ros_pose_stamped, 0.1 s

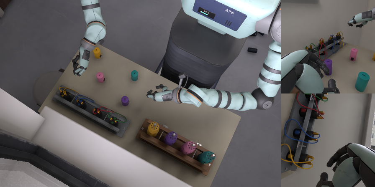R 486 -432 159, 55 -55 -63, 77 62 13, 8, tips 15 25 91, 15 54 92, 6 36 63. L 390 -96 130, -35 -61 -71, -87 50 0, 8, tips 15 -25 90, 15 -54 91, 5 -36 62. Base. Camera 754 12 1312, -26 -12 -96, -48 88 2
right_pose: {position: {x: 0.4863, y: -0.4324, z: 0.1590}, orientation: {x: 0.413, y: 0.801, z: -0.130, w: 0.413}}
right_gripper: {position: 0.0078}
right_thumb: {thumb_x: 0.0149, thumb_y: 0.0246, thumb_z: 0.0905}
right_index: {index_x: 0.0147, index_y: 0.0538, index_z: 0.0916}
right_middle: {middle_x: 0.0056, middle_y: 0.0362, middle_z: 0.0625}
left_pose: {position: {x: 0.3898, y: -0.0958, z: 0.1300}, orientation: {x: 0.462, y: -0.800, z: 0.191, w: 0.332}}
left_gripper: {position: 0.0082}
left_thumb: {thumb_x: 0.0147, thumb_y: -0.0246, thumb_z: 0.0904}
left_index: {index_x: 0.0146, index_y: -0.0544, index_z: 0.0914}
left_middle: {middle_x: 0.0049, middle_y: -0.0364, middle_z: 0.0617}
base: {forward: 0.0000, left: 0.0000, turn_left: 0.000}

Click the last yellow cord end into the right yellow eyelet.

finished: true
